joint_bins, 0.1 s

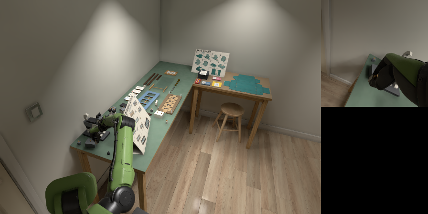R joints -48 128 70 26 127, 579 -504 107, 2 6 -100, 100 7 2, 3, tips 15 35 124, 16 61 125, 7 45 63, -11 44 55. Torso joints 579. Base. Camera -277 129 1072, 40 -72 -57, -87 -50 2

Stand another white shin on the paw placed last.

127 128 127 128 128 0 128 128 128 128 128 128 128 128 128 128 128 128 128 128 128 128
